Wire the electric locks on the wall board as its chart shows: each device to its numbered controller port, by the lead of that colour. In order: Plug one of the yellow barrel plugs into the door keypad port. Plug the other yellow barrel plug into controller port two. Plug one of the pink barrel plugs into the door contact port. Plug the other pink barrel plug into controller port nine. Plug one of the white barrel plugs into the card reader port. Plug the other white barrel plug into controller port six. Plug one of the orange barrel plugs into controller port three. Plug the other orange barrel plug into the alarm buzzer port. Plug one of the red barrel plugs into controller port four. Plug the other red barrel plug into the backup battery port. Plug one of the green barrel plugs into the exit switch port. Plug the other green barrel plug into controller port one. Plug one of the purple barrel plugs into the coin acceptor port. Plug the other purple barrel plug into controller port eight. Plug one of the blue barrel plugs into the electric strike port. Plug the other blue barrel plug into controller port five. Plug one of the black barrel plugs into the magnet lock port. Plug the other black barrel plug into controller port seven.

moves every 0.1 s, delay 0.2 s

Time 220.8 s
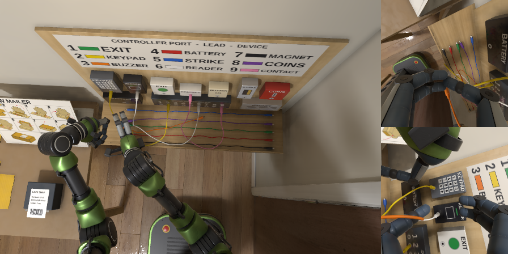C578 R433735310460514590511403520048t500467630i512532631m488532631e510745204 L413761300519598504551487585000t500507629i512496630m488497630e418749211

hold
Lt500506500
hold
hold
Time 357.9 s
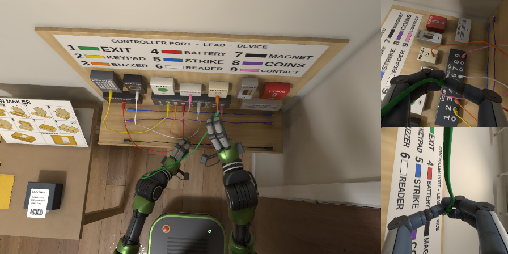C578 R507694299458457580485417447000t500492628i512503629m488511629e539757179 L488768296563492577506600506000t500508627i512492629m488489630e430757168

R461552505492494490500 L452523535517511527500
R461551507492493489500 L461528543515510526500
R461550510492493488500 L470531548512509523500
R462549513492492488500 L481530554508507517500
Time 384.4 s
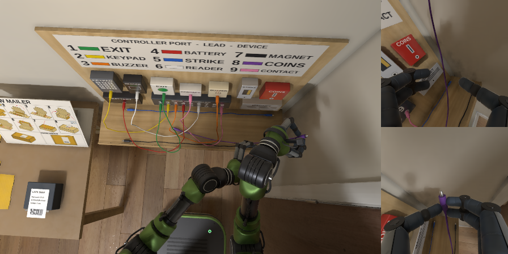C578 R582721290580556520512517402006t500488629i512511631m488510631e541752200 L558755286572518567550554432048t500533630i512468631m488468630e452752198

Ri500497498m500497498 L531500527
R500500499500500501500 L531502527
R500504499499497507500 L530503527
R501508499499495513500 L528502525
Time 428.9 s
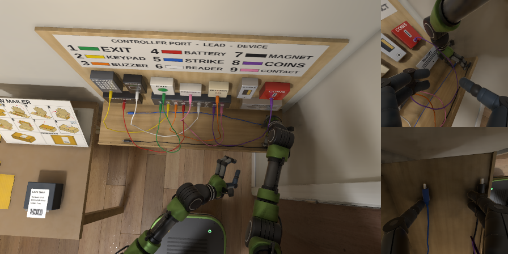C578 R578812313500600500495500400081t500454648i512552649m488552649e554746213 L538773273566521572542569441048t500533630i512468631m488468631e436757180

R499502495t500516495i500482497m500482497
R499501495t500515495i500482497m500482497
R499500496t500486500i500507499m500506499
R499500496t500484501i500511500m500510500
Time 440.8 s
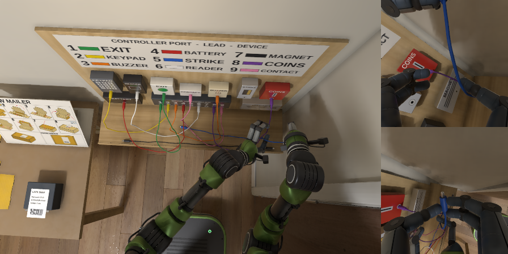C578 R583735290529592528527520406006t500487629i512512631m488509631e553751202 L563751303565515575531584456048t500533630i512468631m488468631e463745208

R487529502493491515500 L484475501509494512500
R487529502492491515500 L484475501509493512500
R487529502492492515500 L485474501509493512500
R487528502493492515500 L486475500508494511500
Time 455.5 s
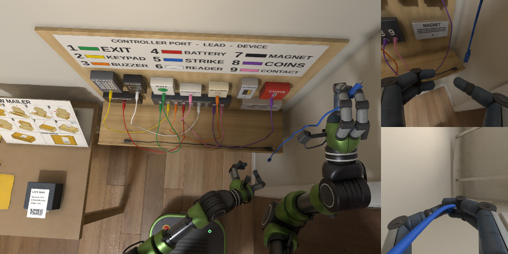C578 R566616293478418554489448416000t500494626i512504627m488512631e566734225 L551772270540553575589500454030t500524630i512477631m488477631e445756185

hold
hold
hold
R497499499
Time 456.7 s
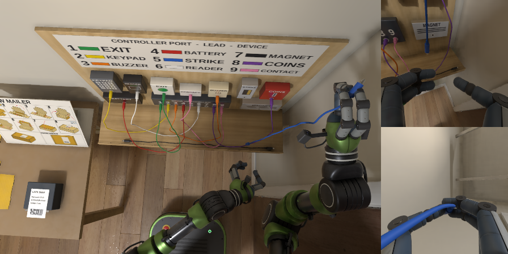C578 R566615293478418554489448416000t500494626i512504627m488512631e566734226 L551772270540553575589500454030t500524630i512477631m488477631e445756185

hold
hold
hold
hold
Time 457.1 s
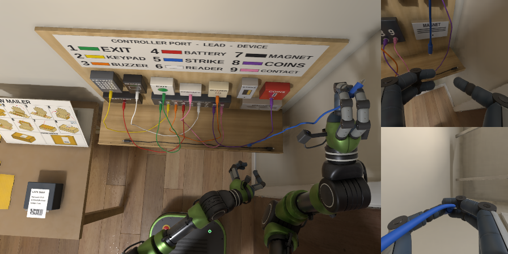C578 R566615293478418554489448416000t500494626i512504627m488512631e566734226 L551772270540553575589500454030t500524630i512477631m488477631e445756185

hold
hold
hold
hold
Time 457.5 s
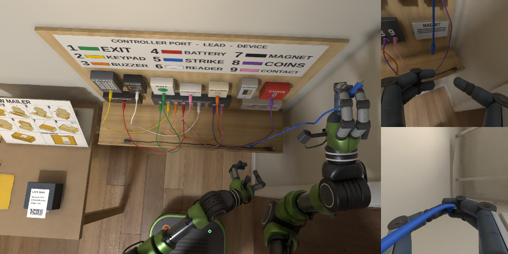C578 R566615293478418554489448416000t500494626i512504627m488512631e566734226 L551772270540553575589500454030t500524630i512477631m488477631e445756185

hold
hold
hold
hold
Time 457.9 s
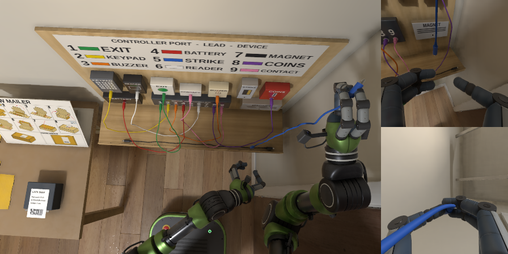C578 R566615293478418554489448416000t500494626i512504627m488512631e566734226 L551772270540553575589500454030t500524630i512477631m488477631e445756185

hold
hold
hold
hold
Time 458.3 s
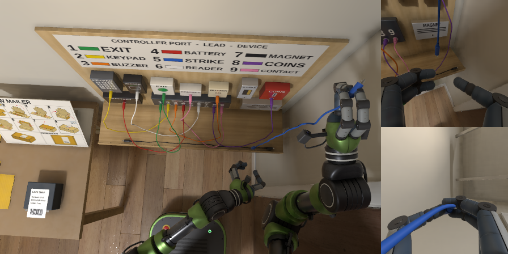C578 R566615293478418554489448416000t500494626i512504627m488512631e566734226 L551772270540553575589500454030t500524630i512477631m488477631e445756185

hold
hold
hold
hold
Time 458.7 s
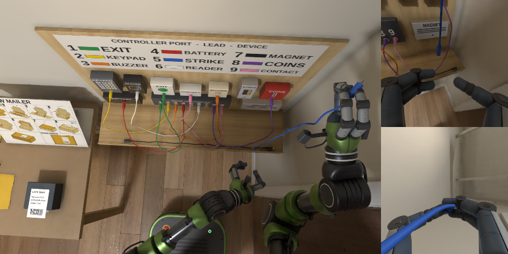C578 R566615293478418554489448416000t500494626i512504627m488512631e566734226 L551772270540553575589500454030t500524630i512477631m488477631e445756185

hold
hold
hold
hold
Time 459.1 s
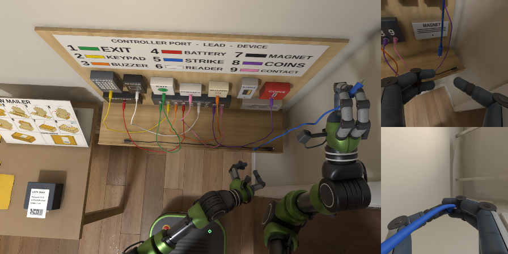C578 R566615293478418554489448416000t500494626i512504627m488512631e566734226 L551772270540553575589500454030t500524630i512477631m488477631e445756185

hold
hold
hold
hold
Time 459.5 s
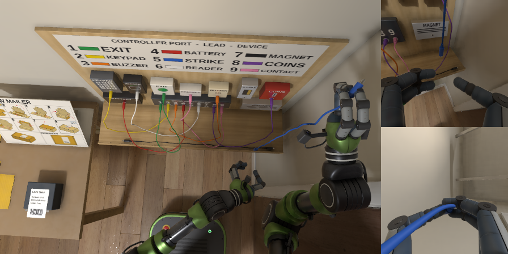C578 R566615293478418554489448416000t500494626i512504627m488512631e566734226 L551772270540553575589500454030t500524630i512477631m488477631e445756185

hold
hold
hold
hold
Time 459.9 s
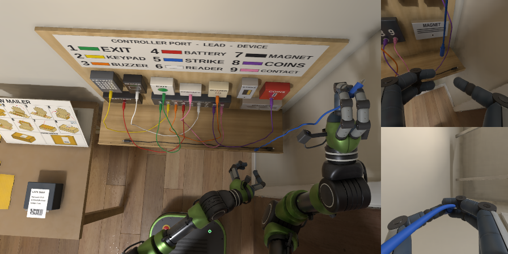C578 R566615293478418554489448416000t500494626i512504627m488512631e566734226 L551772270540553575589500454030t500524630i512477631m488477631e445756185

hold
hold
hold
hold
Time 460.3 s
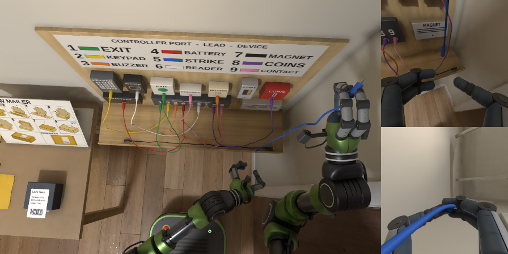C578 R566615293478418554489448416000t500494626i512504627m488512631e566734226 L551772270540553575589500454030t500524630i512477631m488477631e445756185

hold
L503498505501500501500t500499500i500501500m500501500
L508498510503500503500
L512498515504500504500
L513498516505500504500
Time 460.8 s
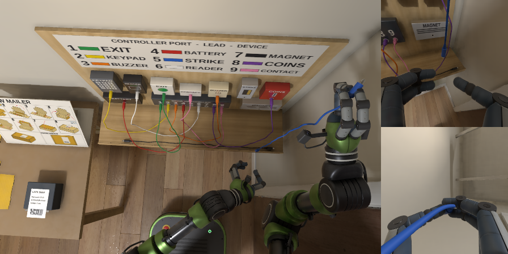C578 R566615293478418553489448416000t500494626i512504627m488512631e566734226 L552772272539553576589501454029t500523630i512477631m488477631e447756186

L513497516505500504500
L512497515504500504500
L508498510
hold
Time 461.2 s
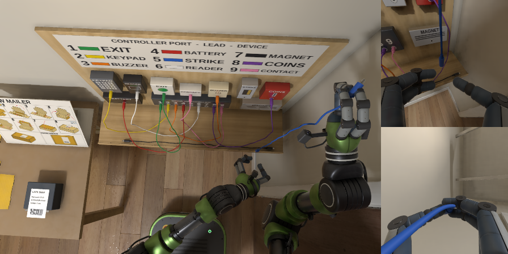C578 R566615293478418554489448416000t500494626i512504627m488512631e566734226 L556772277537551578588507454028t500523629i512478631m488478631e451754189

L500499501
L499498500501501500500
hold
hold
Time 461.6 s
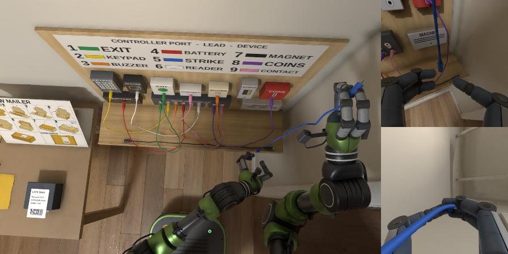C578 R566615293478418554489448416000t500494626i512504627m488512631e566734226 L558772279536550579588510454028t500523629i512478631m488478631e454753191

hold
hold
L500500507502499500500t500499500i500501500m500501500
L501500514503499500500
L503500518
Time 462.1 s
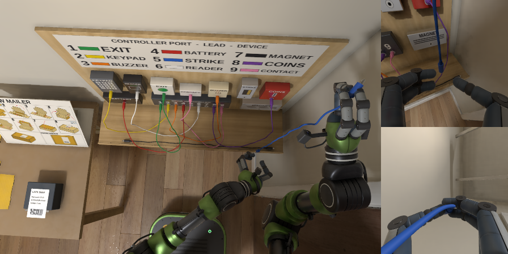C578 R566615293478418553489448416000t500494626i512504627m488512631e566734226 L558771279536550579588510453028t500523629i512478631m488478631e454753191

L504500516
L505499514
L505498511
L503499507
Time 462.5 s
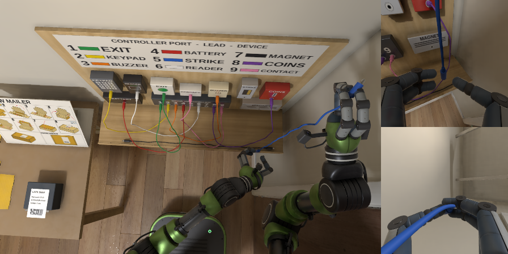C578 R566615293478418554489448416000t500494626i512504627m488512631e566734226 L559772284535548580588511454026t500522629i512479631m488479631e456752194

hold
hold
Lt500496500i500505500m500504500
Lt500495500m500505500
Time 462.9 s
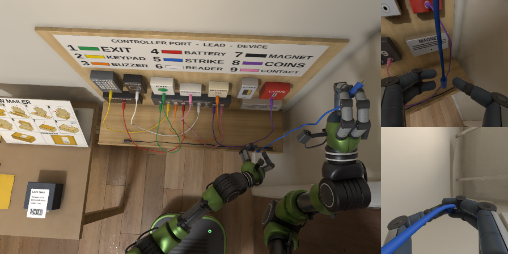C578 R566615293478418554489448416000t500494626i512504627m488512631e566734226 L561772288535548580588511454026t500522629i512479631m488479631e458751196

Lt500495500i500505500m500505500
Lt500495500i500505500m500505500
Lt500495500i500505500m500505500
Lt500495500i500505500m500505500
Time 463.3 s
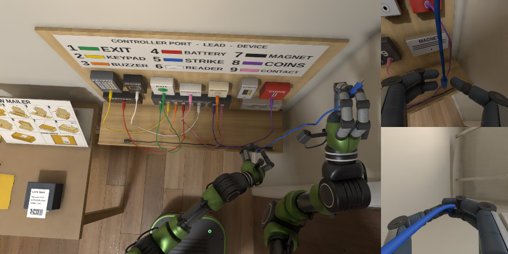C578 R566615293478418553489448416000t500494626i512504627m488512631e566734226 L561772288536548580588511454018t500518629i512483631m488483631e458751196

Lt500495500i500506500m500505500
Lt500495500i500506500m500505500
Lt500501500i500506500m500500499
Lt500497498i500502498m500503498
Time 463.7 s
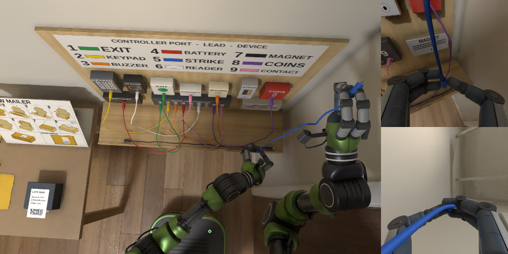C578 R566615293478418554489448416000t500494626i512504627m488512631e566734226 L561772288536548580588511454007t500512630i512489631m488488631e458751196

Lt500490493i500505495m500507495
Lt500488492i500506495m500509496
hold
Lt500492495m500510495
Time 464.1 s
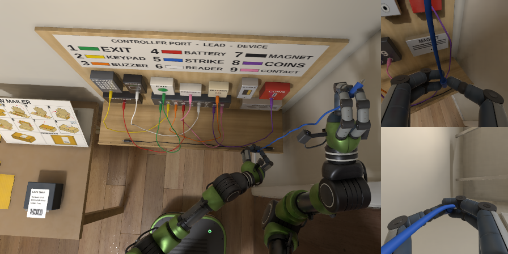C578 R566615293478418554489448416000t500494626i512504627m488512631e566734226 L561772288536548580588511454003t500511629i512492630m488489630e458751196

Lt500493496m500511494
hold
hold
hold
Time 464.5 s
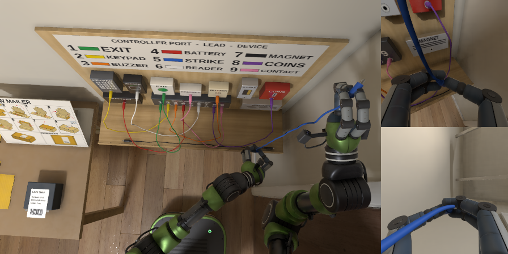C578 R566615293478418553489448416000t500494626i512504627m488512631e566734226 L561772288536548580588511454000t500508627i512494629m488488631e458751196

Lm500512493
Lt500492496i500505498
hold
R496510499498500498500 Lm500513492
R492531500494501496500 Lt500491495i500506497
R489550501491501494500 L494497498506501503500
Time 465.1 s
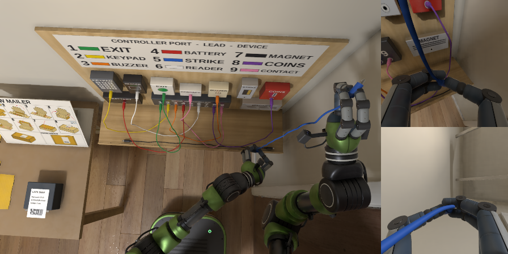C578 R566616293478419554489447416000t500494626i512504627m488512631e566734225 L561772288536548580588511454000t500508627i512494629m488489631e458751196

R487561501489501492500 L485492497515503508500t500490495m500514491
R486564501488501491500 L477488496523504512500
R486564501488500491500 L472485496527505515500t500490494m500515490
R486564502488500491500 L470486497529506516500
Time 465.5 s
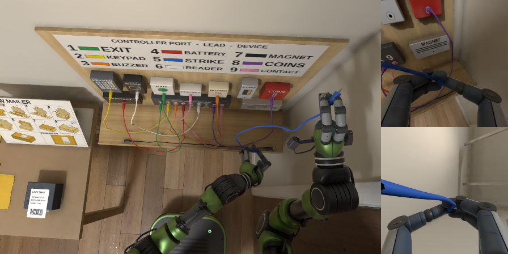C578 R563632294473426562484440421000t500494626i512504627m488512631e562741217 L558770288535542584586520454000t500508627i512496629m488489631e457751195

R487564502488499491500 L468487497529506517500
R487564502488499491500 L466489498528506518500m500516490
R487564502488498491500 L463492498528506519500t500489493m500516489
R486564502488497492500 L460496498527506520500
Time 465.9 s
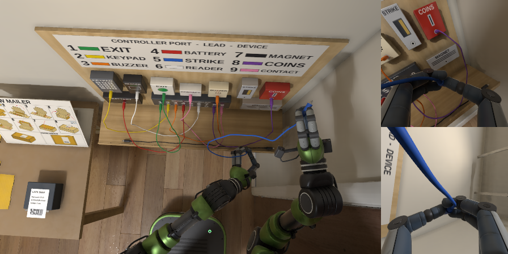C578 R558657295466440572476431432000t500494626i512504627m488512631e555751200 L547765287535517592575554461000t500507627i512496629m488489631e447755187

R486564503489497492500 L456499498526507521500t500488491i500507495m500514492
R486565503489496492500 L453501498525507522500
R487565503489496491500 L451504498524507522500
R487565503488495491500 L450505498523507523500
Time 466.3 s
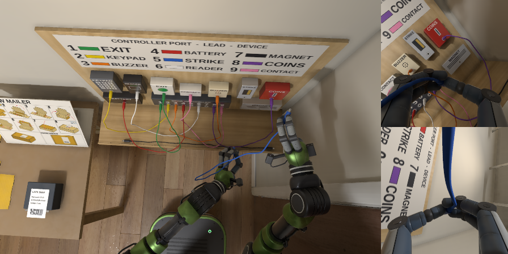C578 R554679296458453578472425440000t500494626i512504627m488512631e549755188 L533764286541498591555580476000t500507627i512497628m488488631e438757180

R487564503488495491500 L450505498523508524500
R487564503488495492500 L450504499522508525500
R487564503489494492500 L449505499521508526500
R488564506489493492500 L450505500520508526500
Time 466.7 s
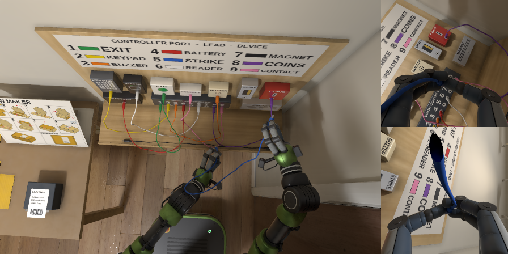C578 R549702298450469581467421449000t500494626i512504627m488512631e546757180 L516765286552488584529596496000t500507627i512498628m488488631e429758171

R488563510488492492500 L452506502519508527500
R488562515487491491500 L455507507518509527500
R488561521487491491500 L458508512517509528500
R489559526487490491500 L462512520516509528500
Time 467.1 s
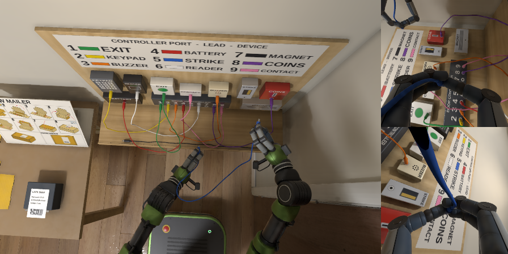C578 R545724301440485579464418456000t500494626i512504627m488512631e545757177 L500767286564488576499599516000t500507627i512498628m488488631e426757164

R490556531487489491500 L466516529514509528500
R493550538489490492500 L474520539512508524500
R496542546492493494500 L484524548509506519500
R499529542 L496526552506504513500
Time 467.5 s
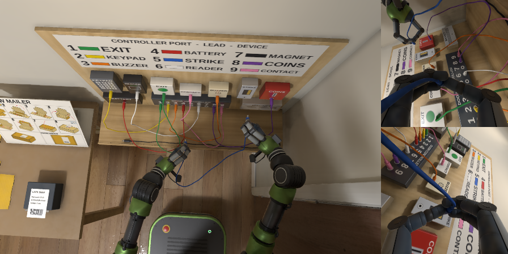C578 R542742309431500573460416463000t500494626i512504627m488512631e547756184 L490771293574497568474591532000t500507627i512498627m488488631e428757166

R499516527 L508526554
R500505511499500499500 L518524553
L524522552
L523516542
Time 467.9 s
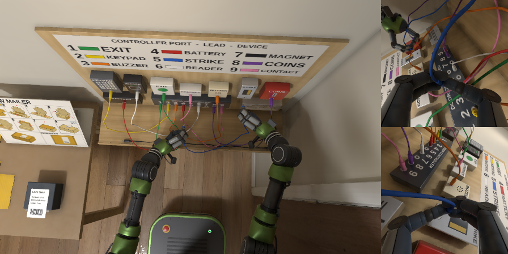C578 R541752322428506569459416465000t500494626i512504627m488512631e550753196 L489781311577503564464584540000t500507627i512498627m488488631e433757182

L515509525
hold
hold
L500499500
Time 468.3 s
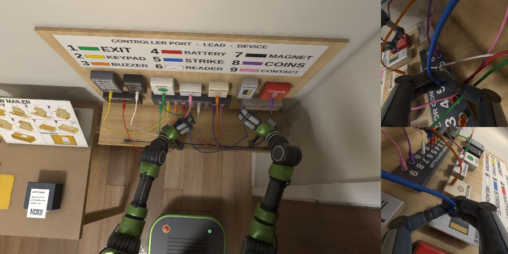C578 R541752323428507569459416465000t500494626i512504627m488512631e550753197 L495786324577503564463584540000t500507627i512498627m488488631e437754198

hold
hold
hold
hold
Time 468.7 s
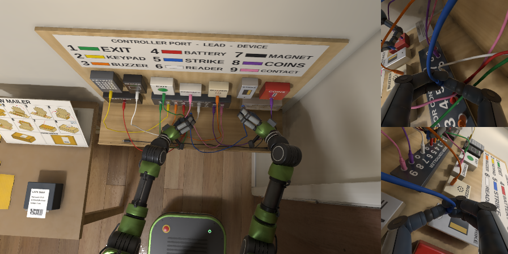C578 R541752322428507569459416465000t500494626i512504627m488512631e550753197 L496786324577503564463584540000t500507627i512498627m488488631e438754199

R500499499
R501499499 L500499500
hold
hold
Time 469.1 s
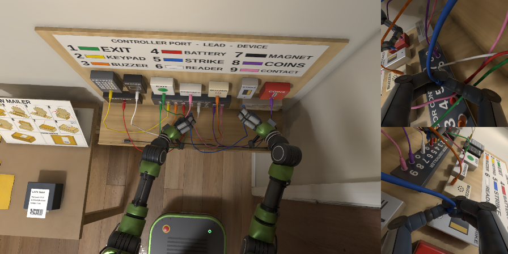C578 R541752322428507569459416465000t500494626i512504627m488512631e550753197 L496786325577503564463584540000t500507627i512498627m488488631e438754199

L500500499
hold
hold
hold
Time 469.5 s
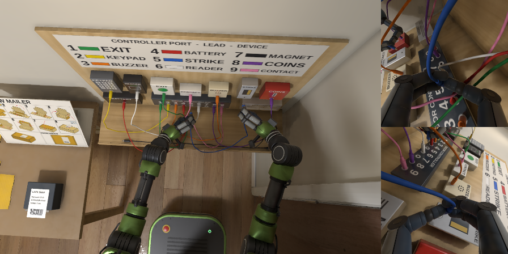C578 R541752323428507569459416465000t500494626i512504627m488512631e550753197 L496786325577503564463584540000t500507627i512498627m488488631e438754199

R500499504501501501500 L501499504500499500500
R501500508502501501500 L501499508500498499500
R501500512502502501500 L501499512501497499500
R501500513502502501500 L500500513501497499500
R501499511 L501499511
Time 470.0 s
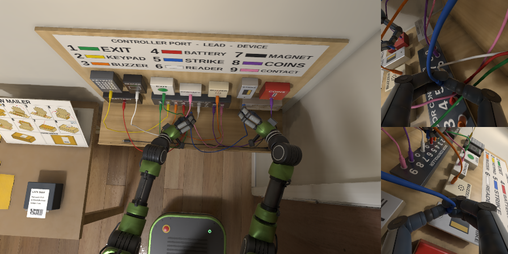C578 R542752324429506570459416465000t500494626i512504627m488512631e550753198 L496786326576503565463584539000t500507627i512498627m488488631e438754200

R500499508 L500499508
R500499506501500500500 L500500506500499500500
R500499505 L500500506
R500500504 L500499506
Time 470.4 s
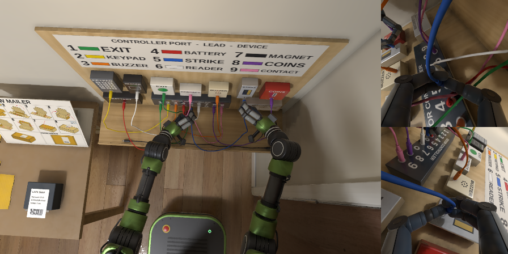C578 R542752328430504571459416464000t500494626i512504627m488512631e551752200 L496786330574502567463584539000t500507627i512498627m488488631e439752204

R500500505 L500500506
R500501506 L499501506
R500501507 L500501507
R500501508 L500501507
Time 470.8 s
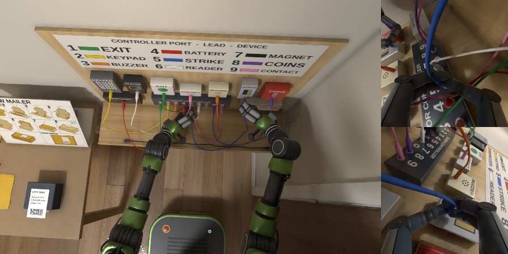C578 R542752329430503571459416464000t500494626i512504627m488513631e551751202 L496787331574502568462584539000t500506626i512498627m488487631e440752206

R500501509 L500501508
R500501510 L500501509
R500501509 L500501510
R499501507 L499501509
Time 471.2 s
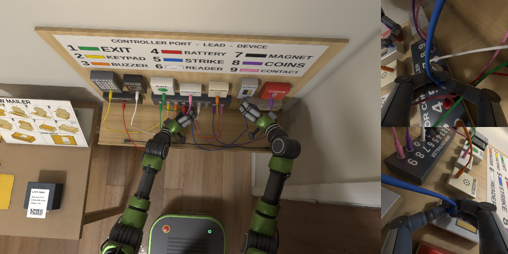C578 R542752330430503571459416463000t500495625i512504627m488514631e551750203 L496787332574502568462584539000t500506626i512498627m488487631e440751207

R499501507t500508496i500495498m500484493
R500501507
R501502507 L500502506
R501501507 L501502506
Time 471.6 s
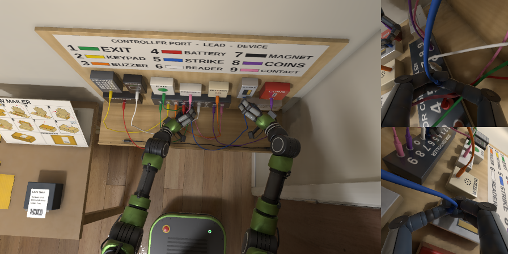C578 R542752331430503571459416463000t500495625i512504627m488514631e551750204 L496787333574502568462584539000t500505625i512498627m488486631e440750209

R501500507 L502501506
L501500506
R500499507
hold
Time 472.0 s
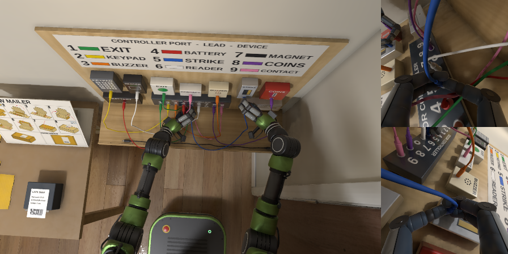C578 R542752331430503571459416463000t500495625i512504627m488515631e551750204 L496787333574502568462584539000t500505625i512498627m488486631e440750209

R500500507 L500501506
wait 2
R500500505t500506496i500496498m500487495 L500500504t500491495i500504498m500516493
R500500503t500502499i500499500m500495499 L500500502500500500500t500497498i500498500m500510495
R500500502t500499500i500501500m500500501 Lt500510502i500486503m500498498
Rt500498500i500502500m500502500 L501500501t500519504i500479504m500490500
